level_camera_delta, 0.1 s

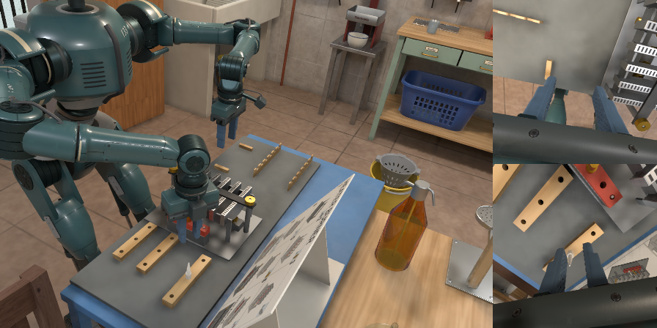R -61 641 664, 0 100 0, 86 0 52, 23. L 3 591 1000, 0 100 0, -48 0 -88, 50. Base. Camera 759, 6 56 83, 100 -10 0

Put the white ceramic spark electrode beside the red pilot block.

R504528465500500500500 B500500500
